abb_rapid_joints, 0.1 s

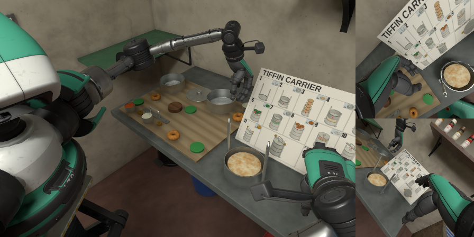R joints 84 7 -37 48 88 -75 -50, 651 38 278, 8 38 -92, 20 90 39, 96, tips 15 -12 123, 21 106 124, 4 106 125, -13 107 122, -28 104 102. L joints 107 69 -86 80 83 -94 58, 526 436 230, -26 -36 -90, -63 -64 44, 27, tips 15 -26 125, 24 -67 125, 7 -68 125, -10 -40 66, -21 -39 59. Torso joints 235. Base. Camera 483 -313 706, -19 78 -60, 98 16 -10
T_ROB_R: MoveAbsJ [83.8,6.9,-37.1,48.1,88.1,-75.0,-50.2], vmax, fine, tool0;
T_ROB_R: g_MoveTo 96.0;
T_ROB_R: Set_thumb [15.0,-12.1,123.0];
T_ROB_R: Set_index [21.1,105.7,124.2];
T_ROB_R: Set_middle [4.0,106.3,125.3];
T_ROB_R: Set_ring [-12.5,106.7,121.6];
T_ROB_R: Set_little [-28.1,104.4,102.2];
T_ROB_L: MoveAbsJ [106.9,68.8,-86.1,80.1,83.5,-94.1,58.0], vmax, fine, tool0;
T_ROB_L: g_MoveTo 26.5;
T_ROB_L: Set_thumb [15.1,-25.8,124.8];
T_ROB_L: Set_index [23.5,-67.0,125.5];
T_ROB_L: Set_middle [6.6,-67.7,125.1];
T_ROB_L: Set_ring [-9.8,-40.4,65.8];
T_ROB_L: Set_little [-21.2,-38.8,59.5];
Set_torso [235.4];
Set_base [0.0,0.0,0.0];

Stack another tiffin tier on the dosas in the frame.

T_ROB_R: MoveAbsJ [83.8,6.9,-37.1,48.2,88.1,-75.0,-50.1], vmax, fine, tool0;
T_ROB_R: Set_thumb [14.9,-12.0,123.1];
T_ROB_R: Set_index [21.1,105.6,124.3];
T_ROB_R: Set_ring [-12.6,106.7,121.6];
T_ROB_L: MoveAbsJ [104.9,80.8,-85.8,91.8,78.0,-86.3,54.2], vmax, fine, tool0;
T_ROB_L: g_MoveTo 26.3;
T_ROB_L: Set_thumb [15.3,-25.8,124.8];
T_ROB_L: Set_index [23.5,-66.5,125.5];
T_ROB_L: Set_middle [6.6,-67.8,125.1];
T_ROB_L: Set_ring [-9.9,-40.1,65.5];
T_ROB_L: Set_little [-20.9,-38.9,59.6];
Set_base [0.0,-0.1,0.0];
